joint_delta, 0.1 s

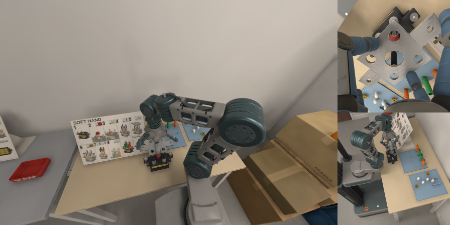R joints 7 -59 -21 129 1 71 48, 366 154 219, 1 0 -100, 100 4 1, 72, tips 0 -44 156, 98 0 155, 0 47 157, -108 0 151. Torso joints 589. Base. Camera 23 149 748, 74 -13 -67, -17 -99 0

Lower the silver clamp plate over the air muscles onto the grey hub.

R499498503516500480502485t500532487i500500500m500452477r500500500 B500500500
